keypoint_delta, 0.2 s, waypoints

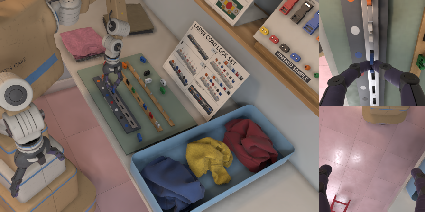R -211 803 413, 0 100 0, 63 0 77, 126, tips 0 -74 146, 0 74 147. L -63 1087 1030, 5 99 -13, 86 3 51, 0, tips 0 8 146, 0 -8 146. Base. Camera 1153, 11 75 65, 99 -14 0

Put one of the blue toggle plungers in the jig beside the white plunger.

R500500500500501499500500499 L500502501500500497500500498t500492497i500511495 B500500500
